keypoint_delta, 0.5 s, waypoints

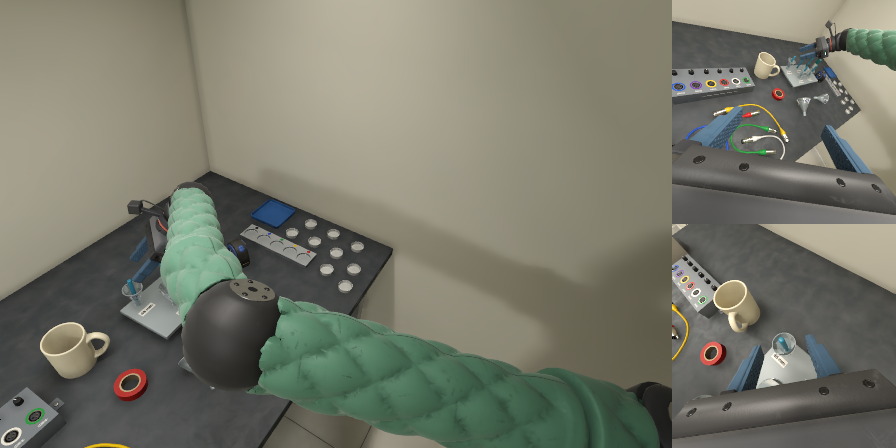R -402 692 629, -62 73 -28, -43 -1 90, 59. L -329 547 98, -14 52 84, 90 -29 33, 110. Camera 837, 5 64 76, 100 -8 0

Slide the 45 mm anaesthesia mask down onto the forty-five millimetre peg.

R472524492522504488504505489 L500500500499501500499500500
